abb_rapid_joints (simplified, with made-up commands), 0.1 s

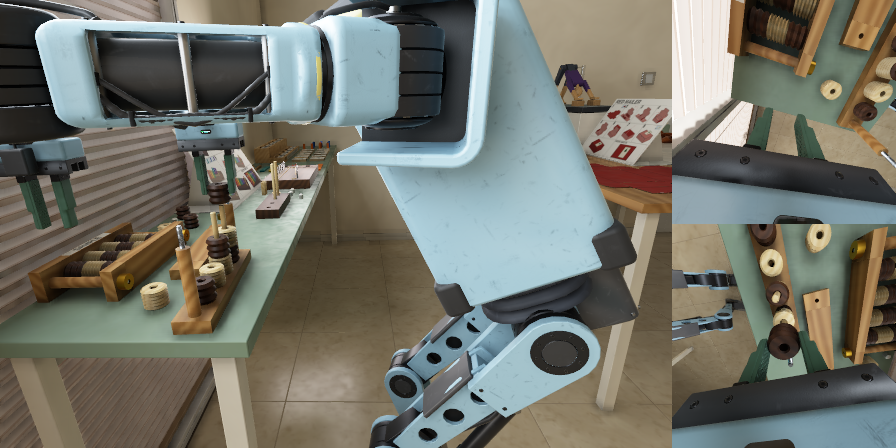R joints 128 3 -95 92 100 -85 -20, 432 67 958, 0 -1 -100, 95 31 0, 41. L joints 119 43 -87 84 -90 94 -31, 582 279 951, 0 0 -100, -95 -31 0, 32. Torso joints 398. Base. Camera -5 670 1109, 30 -90 -32, -95 -30 -5
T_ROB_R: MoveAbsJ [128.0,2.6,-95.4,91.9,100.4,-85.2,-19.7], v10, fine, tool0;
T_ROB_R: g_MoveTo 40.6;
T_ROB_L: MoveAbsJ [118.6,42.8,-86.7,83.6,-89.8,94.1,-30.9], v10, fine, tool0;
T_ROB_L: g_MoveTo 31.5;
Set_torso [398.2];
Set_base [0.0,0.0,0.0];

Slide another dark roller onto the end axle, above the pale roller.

T_ROB_R: MoveAbsJ [126.4,2.6,-96.5,92.3,98.7,-84.0,-19.4], v100, fine, tool0;
T_ROB_R: g_MoveTo 28.8;
Set_base [0.0,-0.1,0.0];
